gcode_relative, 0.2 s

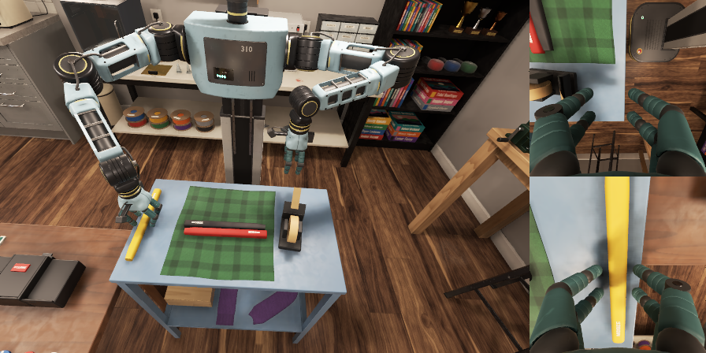R 503 -255 19, 0 0 -100, 2 -100 0, 40, tips 19 -28 131, 19 28 131, -19 28 131, -19 -29 131. L 331 208 152, 0 0 -100, -100 1 0, 45, tips 19 21 131, 19 -40 131, -19 -40 131, -19 21 131. Base. Camera 921 107 696, -69 2 -73, -4 100 6

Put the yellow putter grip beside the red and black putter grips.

T1 G91 G1 X0.1 Y-1.0 Z-0.5 A0.0 B0.0 C0.0 S17.8
T1 M100 (thumb) 0.0 9.2 -2.0
T1 M100 (index) 0.0 -14.1 -3.0
T1 M100 (middle) 0.0 -13.2 -3.0
T1 M100 (ring) 0.0 14.7 -3.1
T2 G91 G1 X0.0 Y0.0 Z0.0 A0.0 B0.0 C0.0 S44.8
